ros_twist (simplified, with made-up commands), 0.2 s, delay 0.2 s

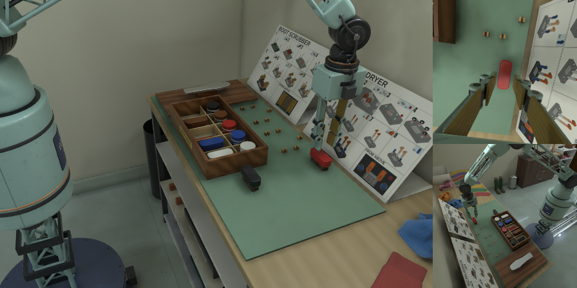R 904 -301 908, -1 0 -100, 100 -1 -1, 42. Base. Camera 229 -1028 1525, 32 76 -56, 92 -39 0

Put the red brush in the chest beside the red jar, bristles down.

twist: {linear: {x: -0.002, y: 0.004, z: -0.075}, angular: {x: 0.01, y: 0.02, z: 0.01}}
gripper: {position: 0.054}
cmd_vel: {linear: {x: 0.000, y: 0.000}, angular: {z: 0.00}}
